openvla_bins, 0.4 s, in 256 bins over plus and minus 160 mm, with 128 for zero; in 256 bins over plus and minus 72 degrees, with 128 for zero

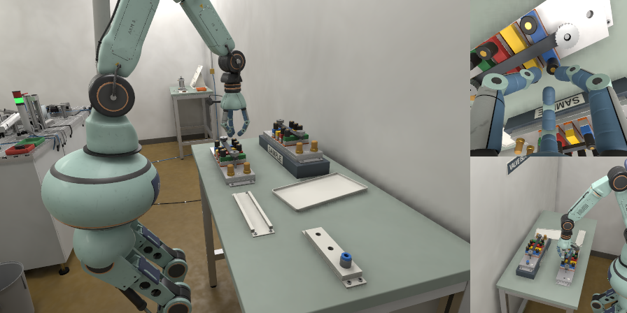R -3 -90 1035, 3 93 35, 69 -28 67, 22, tips 0 -19 146, 16 8 146, -17 10 146. Base. Camera 390, -4 -93 -35

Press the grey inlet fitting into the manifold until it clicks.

152 128 52 128 145 135 46 128 126 128 128 129 128 126 129 129 128 128 128
